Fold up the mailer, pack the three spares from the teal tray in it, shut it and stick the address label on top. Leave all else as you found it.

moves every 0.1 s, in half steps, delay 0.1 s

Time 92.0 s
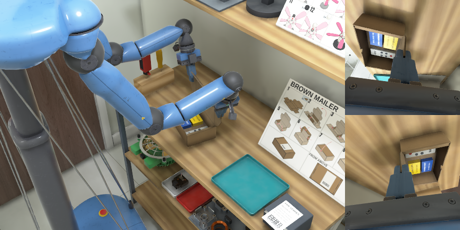C540 R528784580484593534407498463002e465743528 L504784638514593466591502542002e422738626

R487500496500552500500 L490500493500458500500
R480500497500566500500 L484500489500442500500
R478500498498570499500 L483500485500434500500
R479500502498570499500 L486500484502432501500
R480500505498568499500 L490500483502430501500
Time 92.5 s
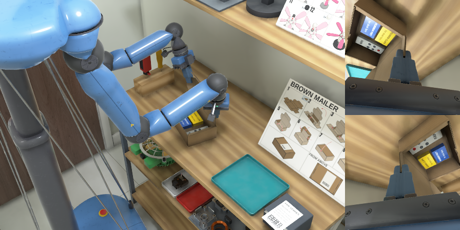C540 R523783580504593536401499515002e454748524 L501784635528593477561501579002e413744621

R483500508500568500500 L495500482500430500500
R483500510499570502500 L495500482500432500500
R484500512499570502500 L497500481499432502500
R486500513500568500500 L499500481501430502500
R487500515500568500500 L501500482502430501500
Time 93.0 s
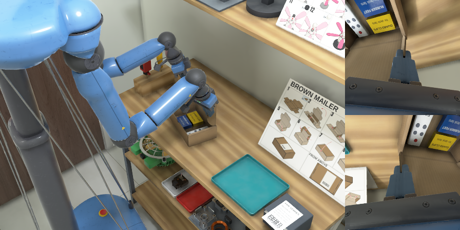C540 R519783582526593525432500573002e442751522 L499783630536593500498500600002e403749613

R489500516500568500500 L503500482500432500500
R486506506508546488500 L494506484504456485500
R477514494515518469500 L479514486511484468500
R466518487518504459500 L468518487516496459500
R467520485516500459500 L466520488518500459500
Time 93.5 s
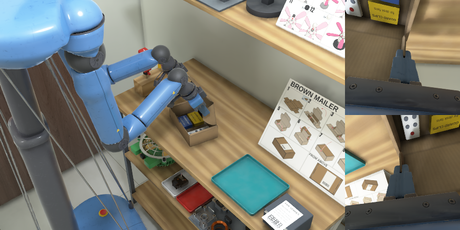C540 R514785584549585518466499594002e434753519 L497785626548585521459500591002e394751608

R473522486516500459500 L472524490518500459500
R478526490518500457500 L477528494518500457500
R482530491518500457500 L479532494518498457500
R482530489516502457500 L479532494518498457500
R484526491515502463500 L481528495515500463500
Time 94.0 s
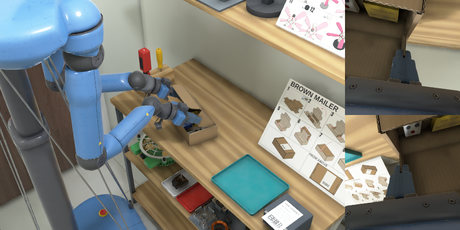C540 R507792581578555530465498594002e418752499 L490792623576555534459501591002e367753607

R488522492512500472500 L484526498510500470500
R491522493511500476500 L488524499509500475500
R493518496507500481510 L490520497507500481500
R497510497505502491500 L496512499503500490500
hold
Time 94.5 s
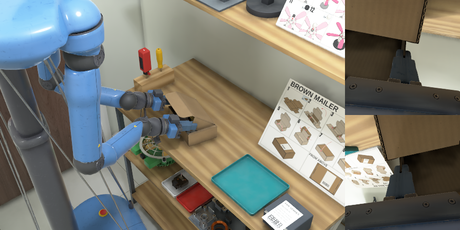C540 R504797580588531535464498593002e417751494 L487797622588531537460502592002e361752608

hold
hold
hold
R485490487
R452470462
R448456448494494500500
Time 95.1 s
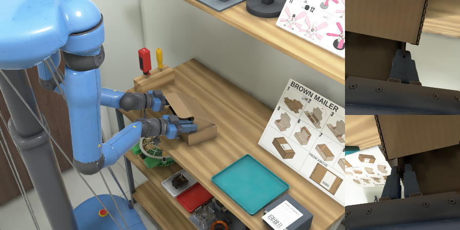C540 R503796579589531534465497594012e416751492 L487797622588530537460502592002e361752608

R482456453481484501500 L498502499
R510462472472478503500
R513474491468476502500
R508482502466474501500
R505486504466474503500
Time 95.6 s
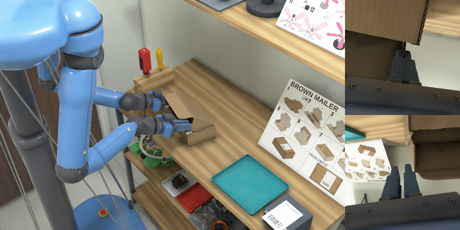C540 R498786569582540540451513586012e406746481 L487797622588531537460502592002e361752608

R503484505466472503500
R503484505464472502500
R505484505460468503500
R505482505455462506500
R505478505451460505500
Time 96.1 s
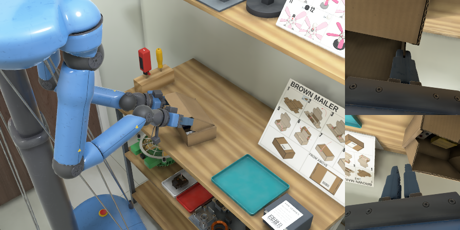C540 R499782570569557544430537561012e403747487 L487797622588531537460502592002e361752608

R505478505449460505500
R505478504449460505500
R506478502451460505500
R506478500451460505500
R506480502451462505500
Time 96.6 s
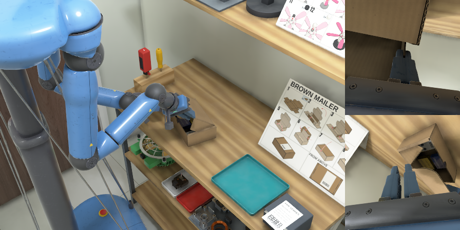C540 R501776571550579535414550509012e414752500 L487797622588531537460502592002e361752608

R498482516455466504500
R488486536463472504540
R475496566476482504540
R463504596489492501540
R457508602498498499540
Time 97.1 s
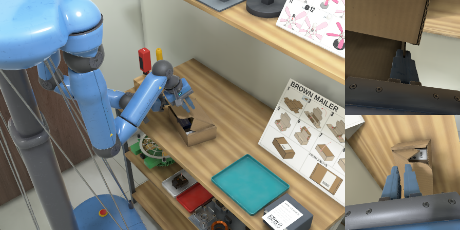C540 R499772579539591516416542467012e429753515 L487797622588531537460502592002e361752608

R460510593502502501533
R473506561
R489502524
hold
hold
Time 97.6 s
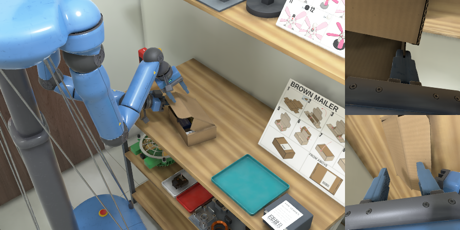C540 R490773599539591515416542466053e433752525 L487797622588531537460503592002e361752608

hold
hold
R499500502
hold
hold
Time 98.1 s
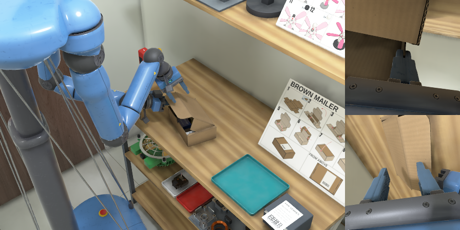C540 R490773599539591516416542467053e433752525 L487797622588531537460502592002e361752608

R497518497
R493536494
R493538494500498500500
R495528496 L501502502500500500510
R496516499
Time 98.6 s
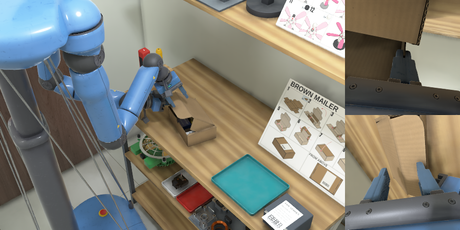C540 R489779598539591516416542466053e432753522 L487797622588531537460502592002e361752608

R498506499
hold
L494496498
L458480488
L424466483499500502496
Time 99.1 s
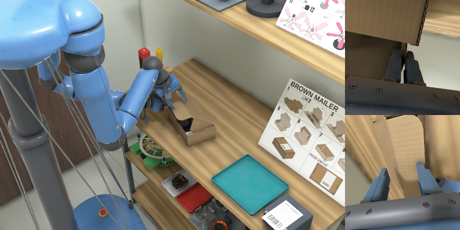C540 R489781598539591516416542466053e431753520 L487797622588530537460502592012e360752608

L444470501501506504500
L481478522504512507496
L501482534504516509497
L510488525504516509500
L515494514506516510500
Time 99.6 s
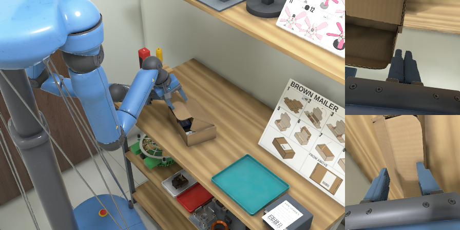C540 R488781597539591516416542466053e431753521 L476790624588535531468499595006e347749606

L515500506505518512500
L515500504505518512500
L515502504506518510500
L515502504505520512500
L521504506508526517500
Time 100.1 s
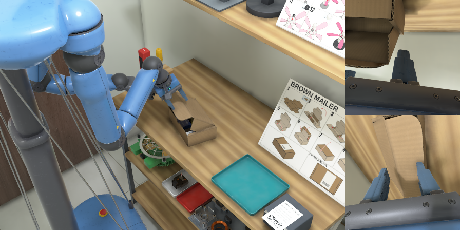C540 R489781597539591516416542466053e431753521 L480790627589542518484492598000e351750601

L528504506509532519500
L533504509511536522500
L536506512511542526500
L538506513512548530500
L537504515514550533500
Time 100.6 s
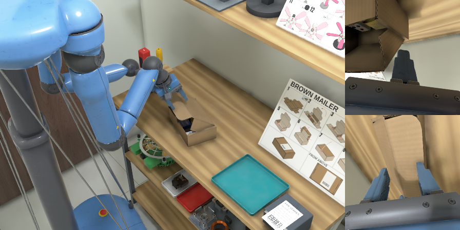C540 R489781597539591516416542466053e431753521 L488791630581558496517483597000e366753602

L537506516514548533500
L536506518512548530500
L534506518512550530500
L534504520514548533500
L534502520514548533500
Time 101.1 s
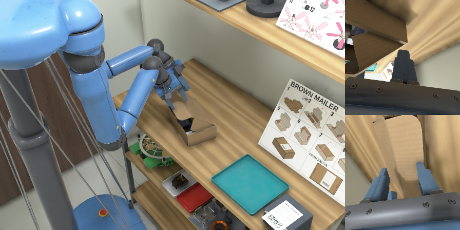C540 R489781597539591516416542466053e431753521 L498793634552581472564484575000e396751616

L531504517514548531500
L532506503513544528500
L541508472509532521500
L546514438505518512500
L545520413
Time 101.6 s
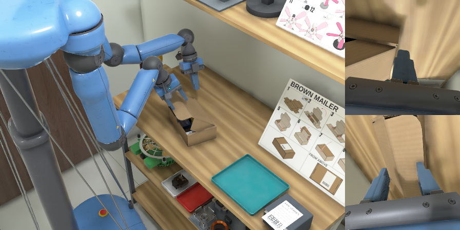C540 R489781598539591516416542466053e431753521 L509794635516593468591499541000e425737625

L540528407
L528540421
R500506500 L515548440
R500522500 L507546460
R500536500 L501538475
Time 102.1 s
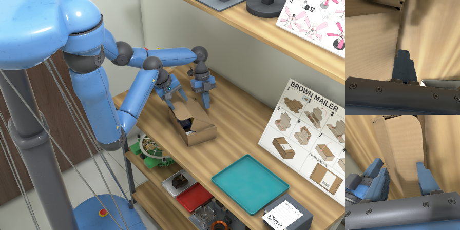C540 R489782597539591516416542466053e431753520 L518804613513594469593500538000e433732617

R504540501 L499520487
R508538502
R512536503
R513532506
R515524506
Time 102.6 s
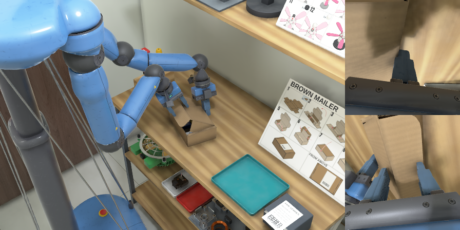C540 R490792598539591516416542466054e431753519 L518809610513594469592500538000e435731616

R515518506
R515516506
R513514506
R508514502
R504514501
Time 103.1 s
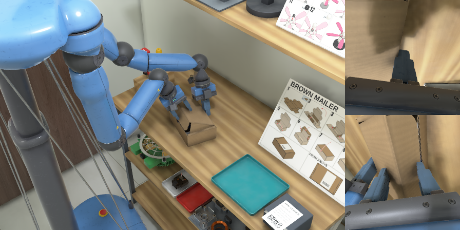C540 R493797599539591516416542466054e432753521 L518809610513594469592500538000e434731616

R500514500
R499512498
R499508498
hold
hold
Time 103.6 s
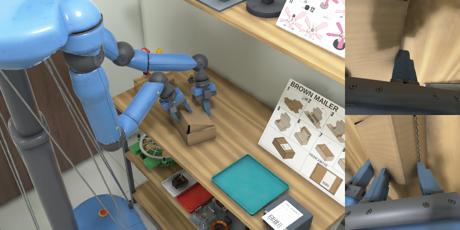C540 R493800599539590516416543466055e431753520 L518809610513594469592500538000e434731616

R496506499500502500515
R492508498
R492506498
R494506498
R494512498
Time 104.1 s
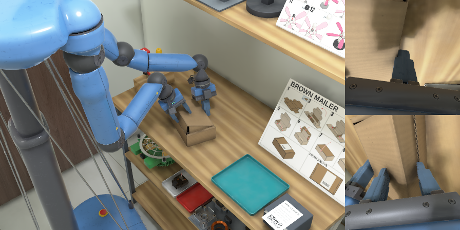C540 R492800599540590516416543467057e431753519 L518809610513594469592500538000e434731616

R494516498
R492520498
R492524498
R494522498
R496520499
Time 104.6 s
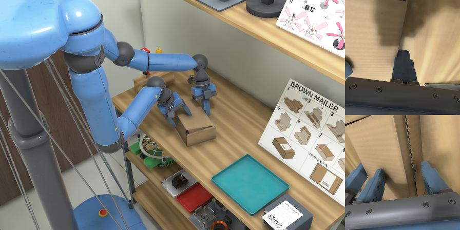C540 R491805598540590516416543467070e430753518 L518809610513594469592500538000e434731616

R498516499
R498512499
hold
hold
hold
R498460499 L509454505500502500500
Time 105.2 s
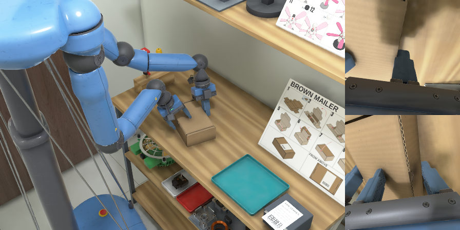C540 R490808598540590516416543467070e430753518 L518809610513594469592500538000e434731616

R504420495499504504493 L509414511500502500528
R523422471509522507500 L476428527
R543448441518540509493 L438460543
R559468421522554510493 L422474549
R566480412525560513493 L423476547
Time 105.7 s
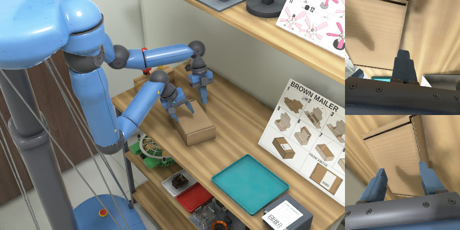C540 R495794592538591516410541483063e430753516 L513795616513594469593500538000e427737617

R568484411525562513493 L432480541
R568484411525562513493 L447484535
R569484409526562511493 L469492521
R569484409526562511493
R568484411525562513495 L498500499
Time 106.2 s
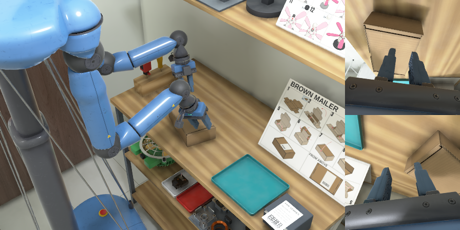C540 R514788567536592517415525546045e429753513 L497790626513594468593500537028e414744619

R568484411525562513500
R564486410525562513500
R561488407526562511500
R554494403528558510500
R545498398532554511500
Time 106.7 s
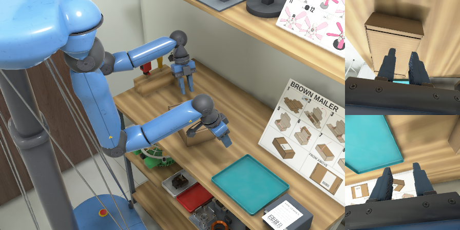C540 R532785542536591520455498589040e436753513 L497790626513594468593500537028e414744619

R538502392537550508500
R533506389538548506500
R529508388538548506500
R527510387540548507500
R527510387538548506500
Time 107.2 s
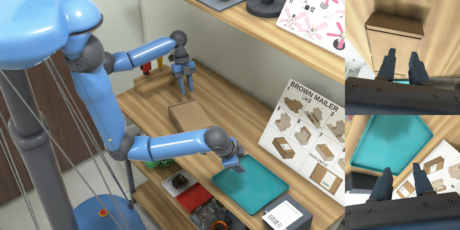C540 R543786511541585533503462593040e442752508 L497790626513594468593500537028e414744619

R529508388538548506500
R529508388538546506500
R528510385538546506500
R527514387538546504500
R527518395539542501500
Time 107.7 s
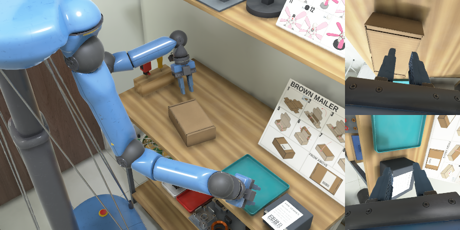C540 R550788480553573542543433561040e451749496 L497790626513594468593500537028e414744619

R524528422534524489500
R519536445526506472500
R511530468516502473500
hold
R500502500501500498500
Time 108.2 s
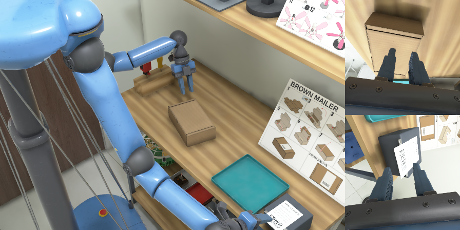C540 R556796460570551550541414529040e458742482 L497790626513594468593500537028e414744619

hold
hold
hold
hold
R517508513
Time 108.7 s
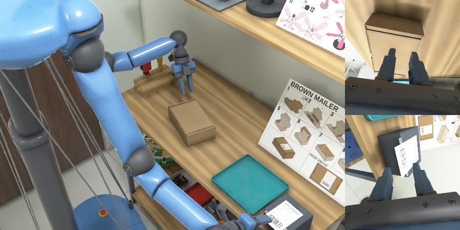C540 R556796460571550550541413529040e459742481 L497790626513594468593500537028e414744619

R532514526
R534512526
R528510520
R514506510
R503500503500502500500
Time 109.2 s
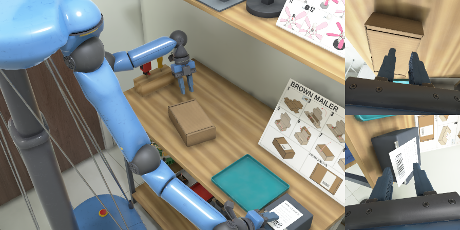C540 R563799465570550550541413529040e464740481 L497790626513594468593500537028e414744619

hold
R498500499500500500460
hold
hold
R500498500
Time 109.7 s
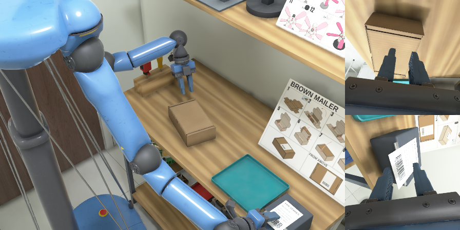C540 R563799465571550550541413529040e464740482 L497790626513594468593500537028e414744619

hold
hold
hold
hold
hold
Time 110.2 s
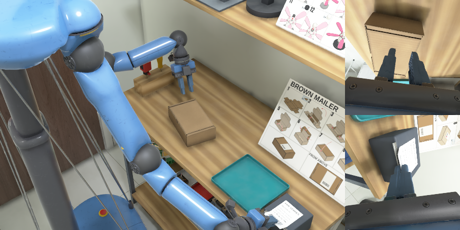C540 R564799465571550550540413529000e464740482 L497790626513594468593500537028e414744619

hold
R497488497495500509500
R498470499489500516500
R507442506480500528500
R514418516473500538500
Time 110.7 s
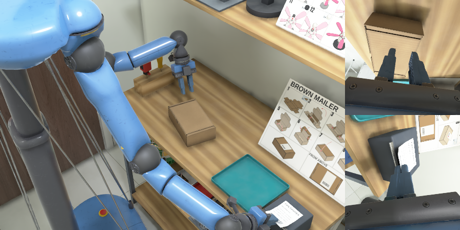C540 R564796465568555548545417532000e462741483 L497790626513594468593500537028e414744619

R510418532472502540500
R500434552475502537500
R482460580483502524500
R463484604492504514500
R451496615495506509500
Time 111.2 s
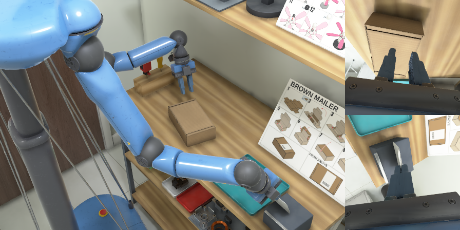C540 R564778477546583531568444547000e466742492 L497790626513594468593500537028e414744619

R449498615496506507500
R450502613496504507500
R450502613496504507500
R452502613498504508500
R450502613498504508500
